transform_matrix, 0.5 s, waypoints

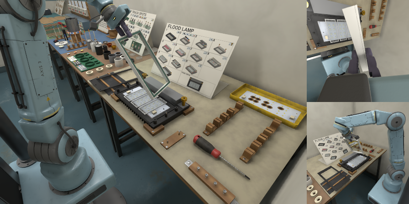R 437 124 300, 19 -61 -77, 23 -74 64, 17. Base. Camera 99 -479 499, 48 63 -61, 78 -63 -3
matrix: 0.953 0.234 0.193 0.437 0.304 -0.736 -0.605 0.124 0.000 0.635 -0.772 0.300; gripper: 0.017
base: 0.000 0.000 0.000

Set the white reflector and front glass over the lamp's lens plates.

matrix: 1.000 -0.001 0.002 0.441 0.000 -0.762 -0.647 0.075 0.002 0.647 -0.762 0.267; gripper: 0.000
